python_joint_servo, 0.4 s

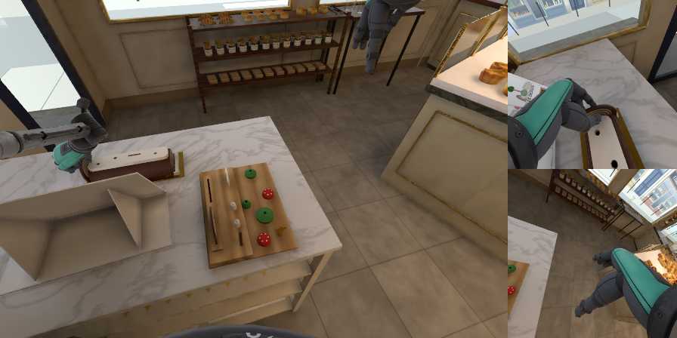R joints 93 38 -71 85 -116 85 -136, 588 -154 441, 0 0 -100, 100 0 0, 96, tips 15 -12 123, 21 106 124, 4 106 125, -13 107 122, -28 104 102. L joints 75 48 -112 45 56 -65 144, 532 619 97, 35 21 -91, 45 -89 -4, 5, tips 15 -32 125, 16 -62 126, 6 -43 69, -10 -41 61, -22 -40 55. Torso joints 427. Base. Camera 81 9 626, 67 8 -74, 12 -99 0
right.servo_j([1.631, 0.659, -1.237, 1.492, -2.023, 1.484, -2.367])
right.gripper.move(0.096)
right.move_thumb(0.015, -0.012, 0.123)
right.move_index(0.021, 0.106, 0.124)
right.move_middle(0.004, 0.106, 0.125)
right.move_ring(-0.013, 0.107, 0.122)
right.move_little(-0.028, 0.104, 0.102)
left.servo_j([1.302, 0.841, -1.947, 0.786, 0.978, -1.126, 2.513])
left.gripper.move(0.005)
left.move_thumb(0.015, -0.032, 0.125)
left.move_index(0.016, -0.062, 0.126)
left.move_middle(0.006, -0.043, 0.069)
left.move_ring(-0.010, -0.041, 0.061)
left.move_little(-0.022, -0.040, 0.055)
torso.move(0.427)
base.move(0.000, 0.000, 0.000)

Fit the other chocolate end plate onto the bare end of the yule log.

right.servo_j([1.631, 0.659, -1.237, 1.494, -2.023, 1.484, -2.367])
left.servo_j([1.333, 0.872, -1.944, 0.836, 0.966, -1.154, 2.512])
left.gripper.move(0.007)
left.move_thumb(0.015, -0.031, 0.125)
left.move_index(0.016, -0.062, 0.125)
left.move_middle(0.006, -0.043, 0.071)
left.move_ring(-0.010, -0.041, 0.064)
left.move_little(-0.022, -0.040, 0.057)
